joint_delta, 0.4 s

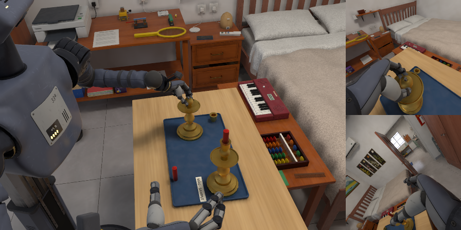R joints 28 36 11 115 -94 71 -118, 520 -209 556, 6 98 -19, 100 -6 -2, 96, tips 15 -12 123, 21 106 124, 4 106 125, -13 107 122, -28 104 102. L joints -31 40 22 123 5 -74 103, 383 518 202, 47 -4 -88, -10 -99 -2, 29, tips 16 -24 124, 25 -69 125, 7 -67 125, -11 -43 56, -22 -42 51. Torso joints 862. Camera 592 -514 1005, -20 74 -64, 98 21 -6

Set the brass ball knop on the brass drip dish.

R501500499500500500500500 L500499499498500502500501t500502500i500498500m500498500r500500500l501501501
